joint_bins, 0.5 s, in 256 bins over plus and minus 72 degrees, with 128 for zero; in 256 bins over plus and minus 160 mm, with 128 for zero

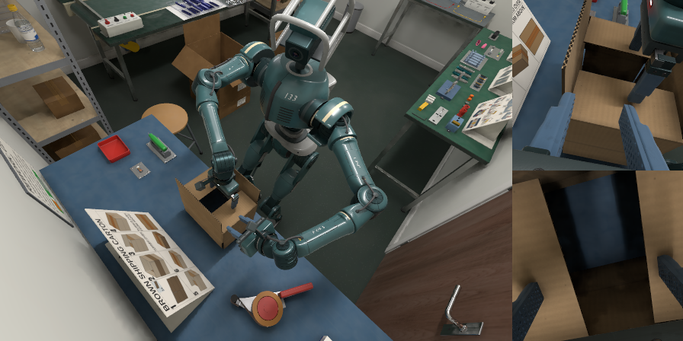R joints 103 -13 -110 60 -68 77 64, 470 122 195, 0 0 -100, 7 -100 0, 110. L joints 89 62 -95 77 -32 71 -84, 521 263 260, 7 -84 -54, -100 -9 0, 44. Torso joints 429. Base. Camera 740 477 1019, -44 -36 -82, -75 65 11

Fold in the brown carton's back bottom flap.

128 128 128 128 128 128 128 254 124 115 131 116 130 126 127 101 128 128 128 128
